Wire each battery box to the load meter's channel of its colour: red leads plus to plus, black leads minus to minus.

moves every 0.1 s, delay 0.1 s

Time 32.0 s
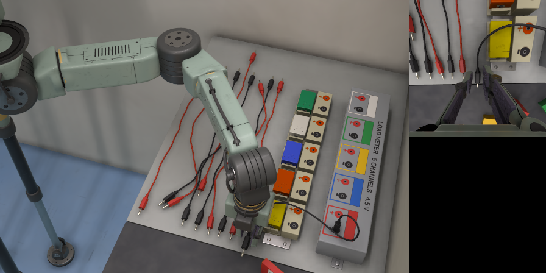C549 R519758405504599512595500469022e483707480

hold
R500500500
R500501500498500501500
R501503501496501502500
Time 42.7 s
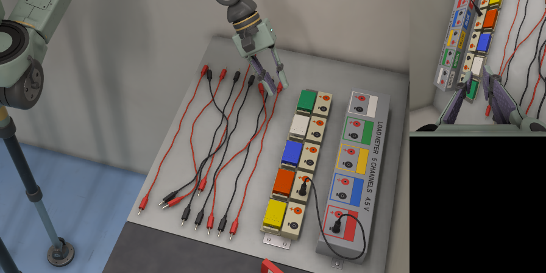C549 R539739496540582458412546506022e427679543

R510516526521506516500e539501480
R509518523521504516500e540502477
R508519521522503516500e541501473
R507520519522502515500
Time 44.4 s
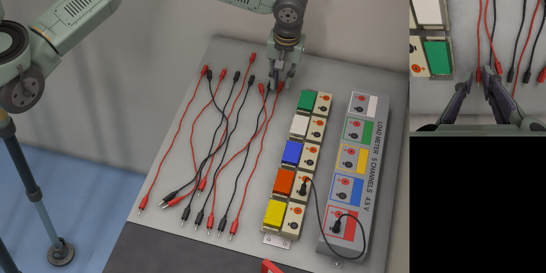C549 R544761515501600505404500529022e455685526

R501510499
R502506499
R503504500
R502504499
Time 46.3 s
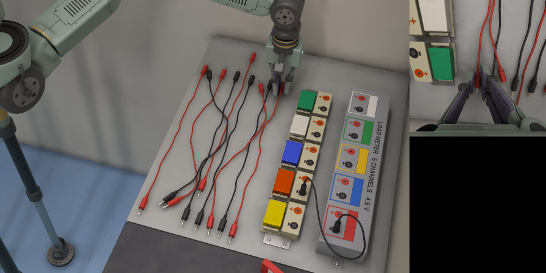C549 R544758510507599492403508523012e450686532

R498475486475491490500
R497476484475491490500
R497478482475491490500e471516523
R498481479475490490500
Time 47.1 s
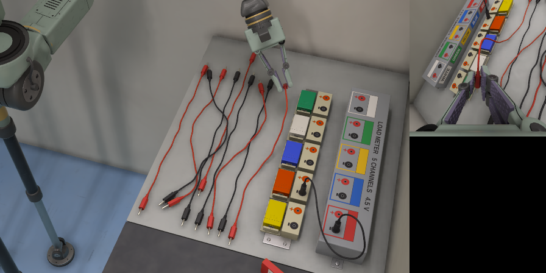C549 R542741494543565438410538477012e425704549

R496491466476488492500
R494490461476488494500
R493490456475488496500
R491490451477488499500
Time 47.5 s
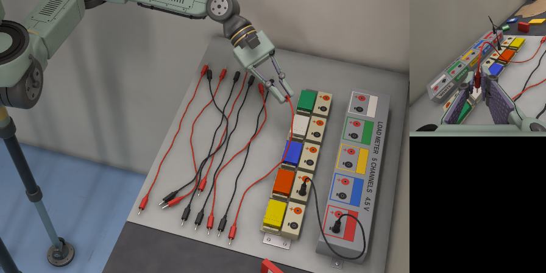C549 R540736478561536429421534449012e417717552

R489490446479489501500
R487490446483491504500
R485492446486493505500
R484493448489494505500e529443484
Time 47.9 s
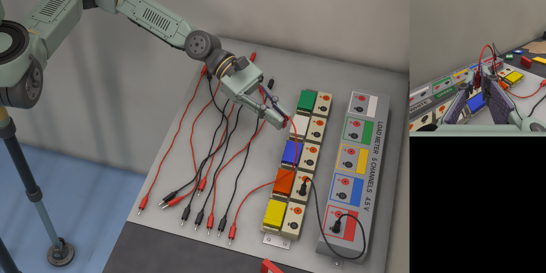C549 R535732456571518432429514431012e422704550

R483494446491493505500e536443475
R489497447493491503500e545450466
R499500449495488501500e554464457
R518506456496484499500e561492454
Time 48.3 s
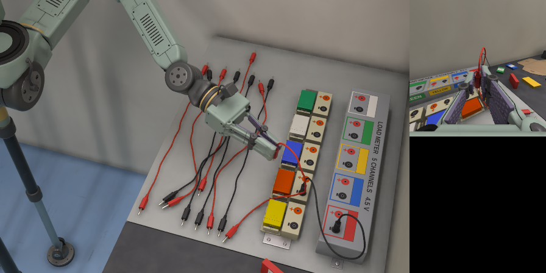C549 R530731433577514438437501422012e441683537

R535513467497479497500e563518453
R543516476498477496500e559528450
R543515481500478497500e549526449
R539512486500486498500e533521460
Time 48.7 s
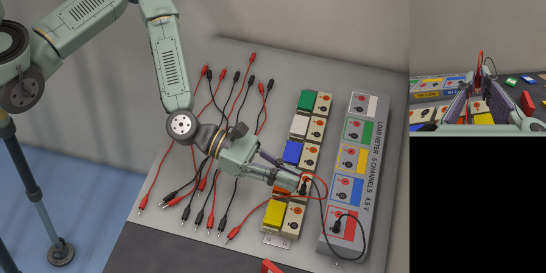C549 R544736419592509463463500407012e465692517

R536510489500494499500
R532507492
R526505493
R520505495
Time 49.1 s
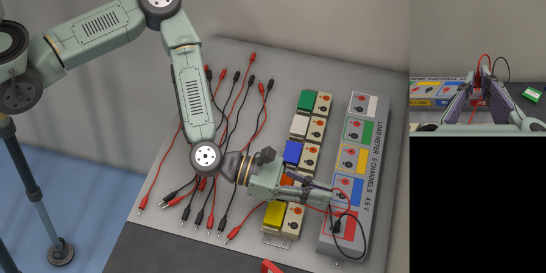C549 R559740414596508472471500404012e472697508

R513506498
R506504499
hold
hold
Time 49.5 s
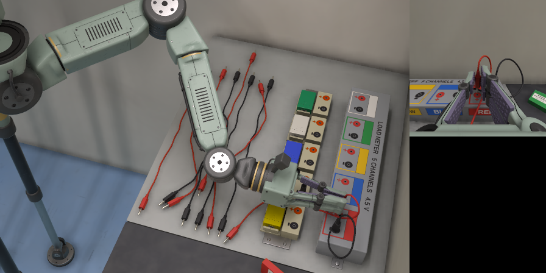C549 R563742413596507471471500404012e473699506

hold
R500493501
R499486501
R499482501
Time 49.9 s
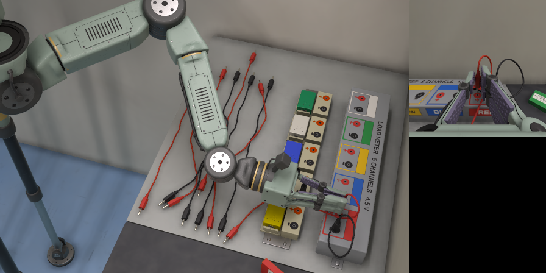C549 R563740413596508471471500404012e473697507

R502484499
R505491498
R507500498
R505509499
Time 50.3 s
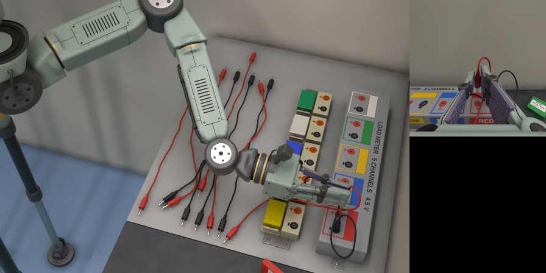C549 R564735413595508471471500404012e472695506

R502515499
R497514500
R495510502
R495506503
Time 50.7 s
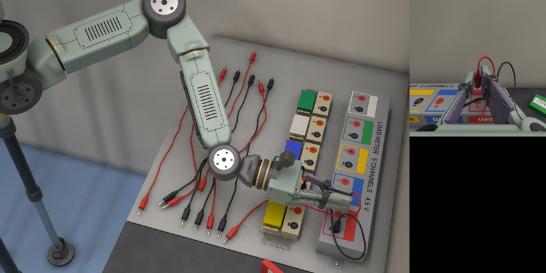C549 R564740413596507471471500404012e473699506

R497504501
hold
hold
R500500500
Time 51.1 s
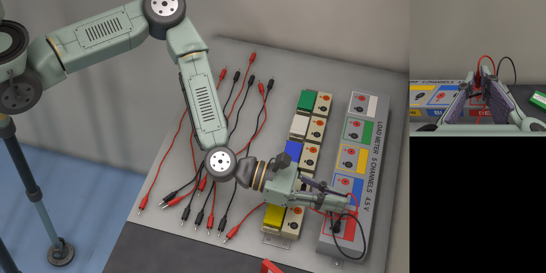C549 R563742413596507471471500404012e473700507

hold
R500501500
R499504499
R499507499
R500507499
R500506500e501499498
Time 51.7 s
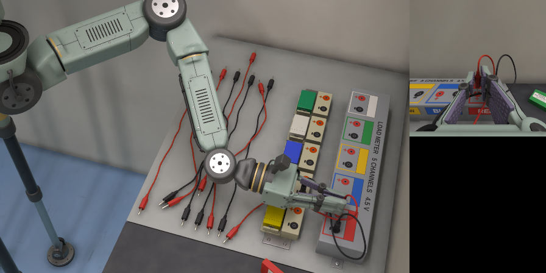C549 R563744413596508471471500404012e473701507

R500505500e501500498
R500504500
R500503500
hold
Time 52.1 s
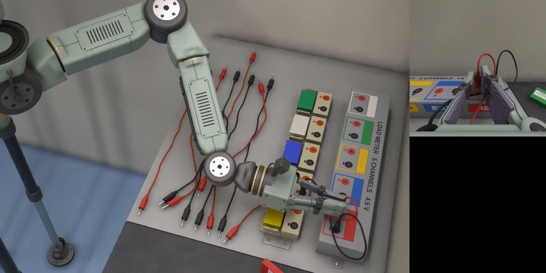C549 R563745413596507471471500404012e474702506

hold
R500507500500500501494
R500513500500500501494
R500515500500500501494
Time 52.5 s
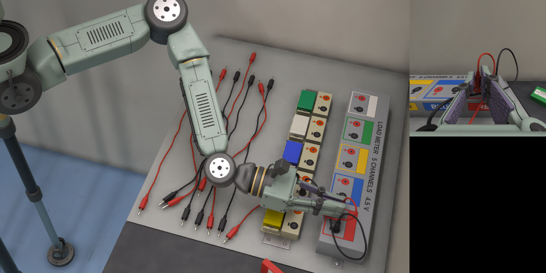C549 R563747413596507471471500404012e474703506

R500516500
R500519499
R500521499
R500522499
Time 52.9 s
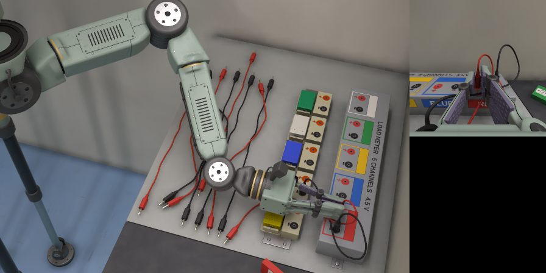C549 R563748413596504472472500404012e474707506

hold
R500522499
hold
R500521499
R501514499
R501506499
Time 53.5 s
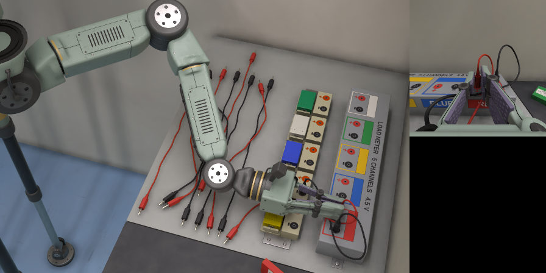C549 R563748413596503472472499404012e474707506

R500502499
R500499499
R500498499
hold
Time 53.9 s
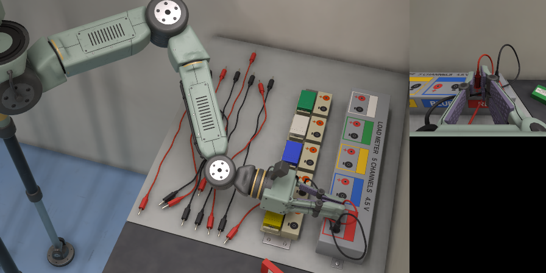C549 R563748413596508472472500404012e474704506

hold
R500499499500500499510
hold
hold
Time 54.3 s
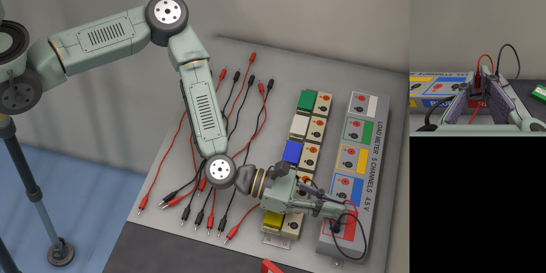C549 R563748413596507472472500404015e474704506

hold
R496500502
R489498504
R483494506499499501500
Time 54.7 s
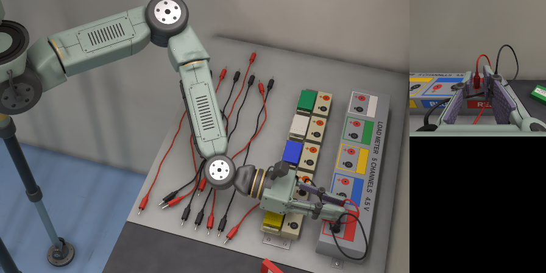C549 R562748413596507472472500404022e473704507

R480487506497498503500e494485508
R481480507493495507500
R485473507489490512500
R484471506486487516500
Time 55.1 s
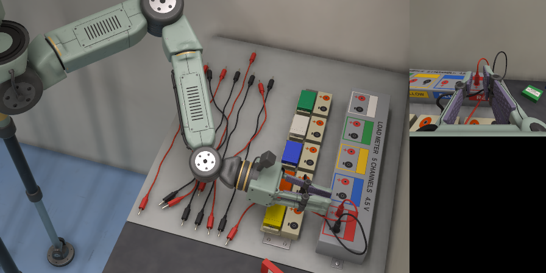C549 R554741416596512476477491403022e470697510

R479472505486486518500
R472482503488486520500
R464494501490486522500
R462505498492489523500
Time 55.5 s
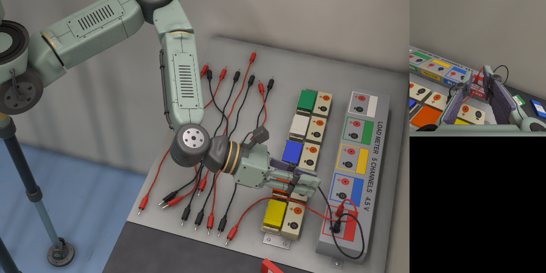C549 R544731418593535491502469405022e469690510

R464510496494492524500e502494493
R468513495496493526500
R473513493497494526500
R477514491496494527500
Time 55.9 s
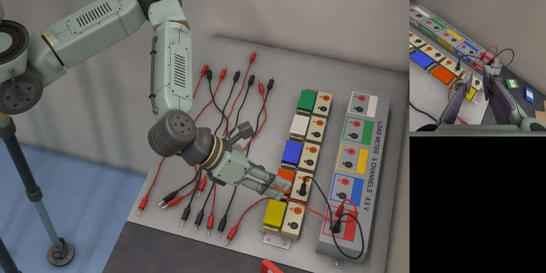C549 R529735416576565497525467409022e471688507

R481515492497494527500
R484516493497493527500
R487516493497493526500
R489516494497493526500e509513485
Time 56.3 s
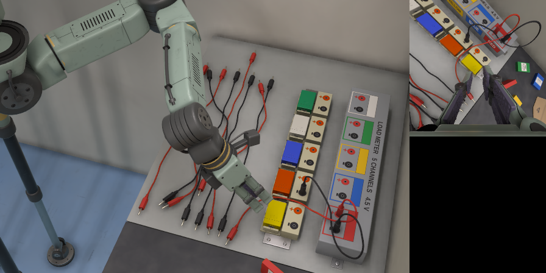C549 R521742413545589499545476414022e475693501

R490517495497492526500e509514484
R491517497497492526500e508516486
R492518498498492525500
R493516499498494520500
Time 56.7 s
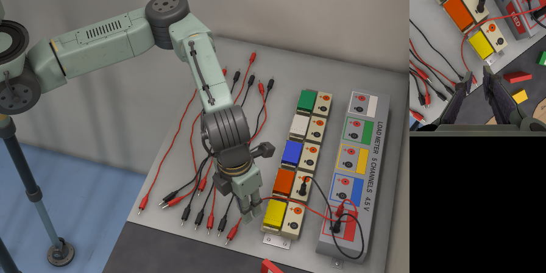C549 R517749411509600497561492421022e478700495

R493513498499497510500
R495509499
R497504499500500500500
hold
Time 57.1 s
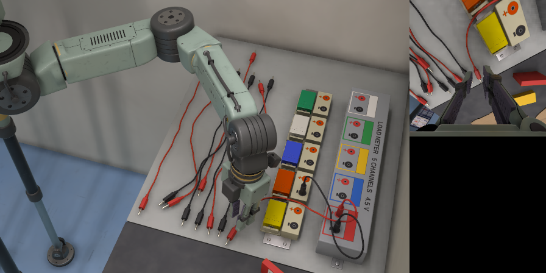C549 R514754411495600496565500424022e479704494

hold
R499505500500487500500
R498511499500476500500
R498512500501477500500e499501503
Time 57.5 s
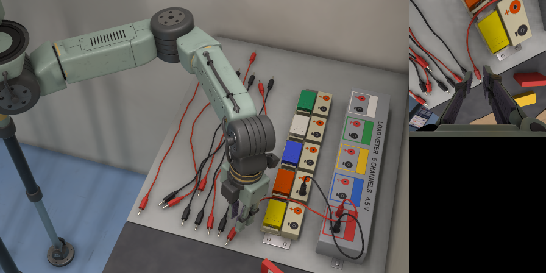C549 R514755410496600495573500432022e479705495

R498508500501485499500
R499506500500489499500
R500507500500490500500
R500511500
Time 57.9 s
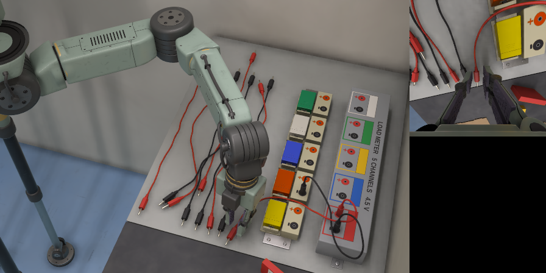C549 R513759410498600495587500451022e478706496

R500513500500498500500
R501511500
R502506499
R501504499
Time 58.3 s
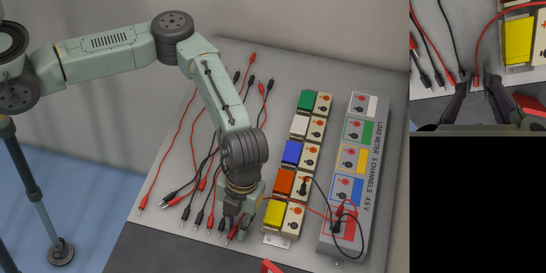C549 R514763410497600495589500454022e479708495

hold
R500502500
hold
hold
R500502500500500500488
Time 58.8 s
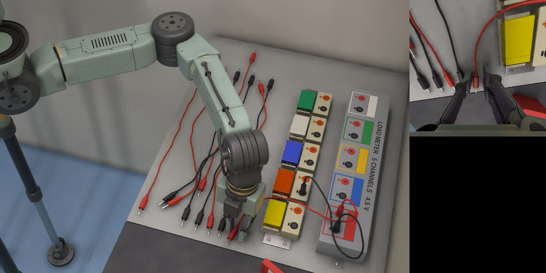C549 R514764410498600495589500454022e479708495

hold
hold
hold
hold
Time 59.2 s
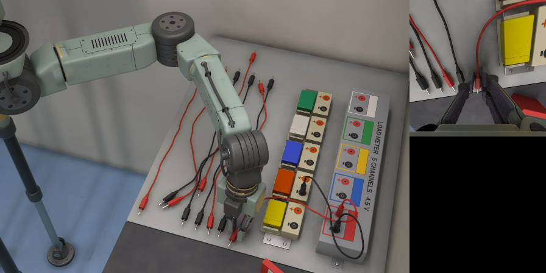C549 R514764410498600495589499454013e479708495

hold
R499502501500500501497
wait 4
R500494503501501499500
R502485505501503496500
R505475505502508489500e496477507
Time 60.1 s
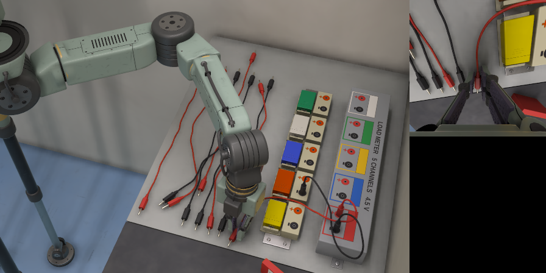C549 R514762411500600496588498453012e478707496

R506469506503512483500
R510466509504513478500
R515467513503513477500
R521469521502513476500
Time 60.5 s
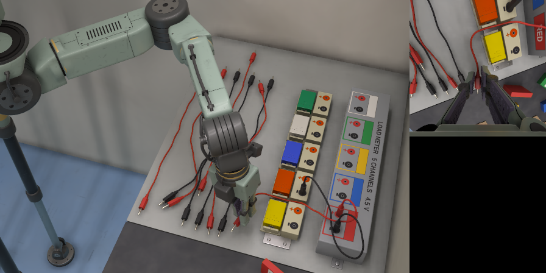C549 R518749414525597498576479439012e474696502

R525474530501512475500
R525480540500511475500e469494549
R522485545500511475500
R516491543503512476500
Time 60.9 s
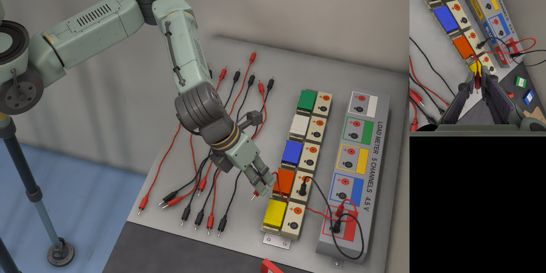C549 R528739428558581492552456426012e462693522

R512495536507513477500
R511498526510513478500
R511501518512512479500
R510505511513512479500
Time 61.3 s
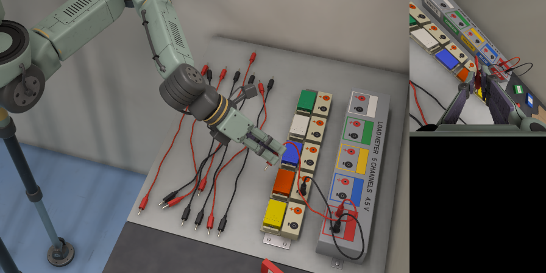C549 R533737442580559487521453414012e450697535

R510507506514512479500
R510508502514511479500
R509508499514511479500
R509509498515511478500
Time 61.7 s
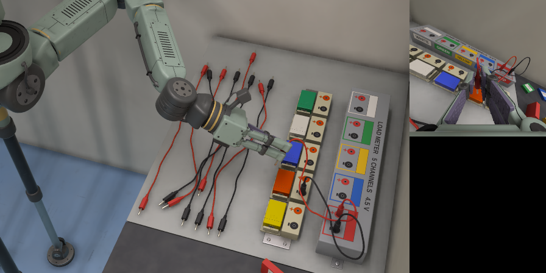C549 R537740444591536482493470405012e447704538

R509508498514510479500
R511508496512509481500
R513508495510507483500
R517508494506504490500
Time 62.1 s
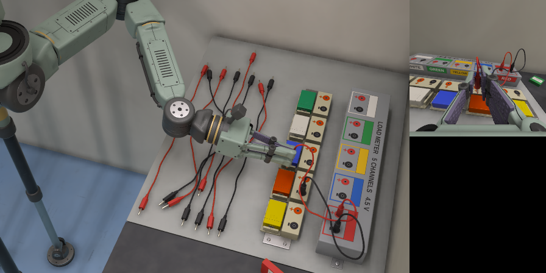C549 R541744443596513474474495404012e446715538

R520507494
R517507495
R512507496500500500500
hold
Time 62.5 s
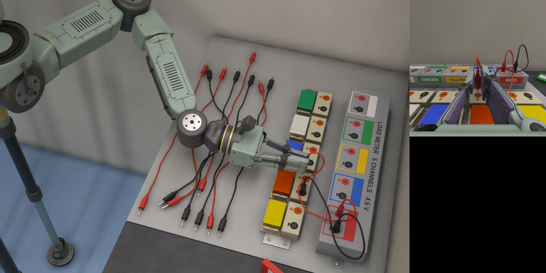C549 R549747441596509472472500404012e450718535

hold
R500500500
hold
R500500500500500499500
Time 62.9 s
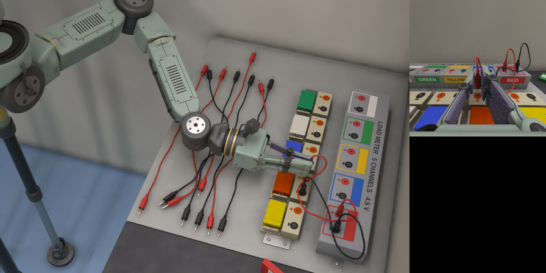C549 R550748440596508472472500404012e450719535

R500501500499500497500
R500504500499500496500
R500505500
R500504500
